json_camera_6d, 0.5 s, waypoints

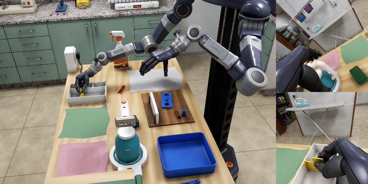R -331 -4 1588, -2 98 -20, -100 -3 -5, 0, tips 24 42 122, 23 53 125, 6 52 124, -10 43 56, -22 42 51. L 71 -87 1201, -26 84 47, 93 10 34, 96, tips 15 12 123, 21 -106 124, 4 -106 125, -13 -107 122, -28 -104 102. Base. Camera 936, -4 -82 -57
{"right": {"position": [-0.331, -0.004, 1.588], "rotation": [0.054, -0.201, -0.978, -0.998, -0.030, -0.049], "gripper": 0.000, "thumb": [0.024, 0.042, 0.122], "index": [0.023, 0.053, 0.125], "middle": [0.006, 0.052, 0.124], "ring": [-0.010, 0.043, 0.056], "little": [-0.022, 0.042, 0.051]}, "left": {"position": [0.071, -0.087, 1.201], "rotation": [-0.239, -0.529, 0.814, 0.935, 0.102, 0.340], "gripper": 0.096, "thumb": [0.015, 0.012, 0.123], "index": [0.021, -0.106, 0.124], "middle": [0.004, -0.106, 0.125], "ring": [-0.013, -0.107, 0.122], "little": [-0.028, -0.104, 0.102]}, "base": [0.000, 0.000, 0.000]}

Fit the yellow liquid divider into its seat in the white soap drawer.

{"right": {"position": [-0.325, 0.025, 1.604], "rotation": [0.023, -0.183, -0.983, -1.000, 0.006, -0.024], "gripper": 0.000, "thumb": [0.023, 0.083, 0.094], "index": [0.017, 0.030, 0.112], "middle": [0.004, 0.030, 0.109], "ring": [-0.010, 0.042, 0.056], "little": [-0.021, 0.042, 0.051]}, "left": {"position": [0.072, -0.087, 1.202], "rotation": [-0.238, -0.525, 0.817, 0.939, 0.091, 0.332], "gripper": 0.096, "thumb": [0.015, 0.012, 0.123], "index": [0.021, -0.106, 0.124], "middle": [0.004, -0.106, 0.125], "ring": [-0.013, -0.107, 0.122], "little": [-0.028, -0.104, 0.102]}, "base": [0.000, 0.000, 0.000]}
